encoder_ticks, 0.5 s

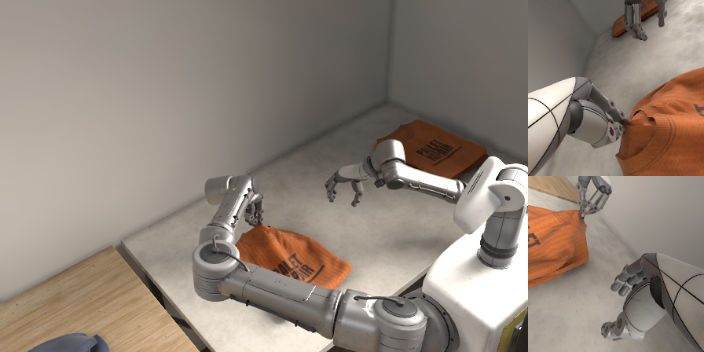R joints 38 43 -30 121 44 -78 28, 647 -165 112, 12 7 -99, 85 50 14, 53, tips 13 16 134, 25 86 135, 6 86 135, -11 86 131. L joints 83 49 -78 83 109 -47 -24, 749 111 118, 2 -3 -100, -38 93 -3, 0, tips 19 -50 132, 29 -61 137, 5 -45 131, -11 -51 131. Torso joints 646. Base. Camera -292 746 1195, 67 -44 -60, -60 -80 -8
2482,2534,1711,3425,2547,1155,2368,53,13,16,134,25,86,135,6,86,135,-11,86,131,2993,2606,1157,2988,3285,1510,1770,0,19,-50,132,29,-61,137,5,-45,131,-11,-51,131,646,0,0,2048

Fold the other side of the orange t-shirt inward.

2482,2534,1711,3424,2547,1155,2367,53,13,16,134,25,86,135,6,87,135,-11,86,131,3020,2669,1147,3079,3254,1520,1880,0,23,-82,113,18,-30,123,5,-42,129,-11,-51,131,645,0,0,2048
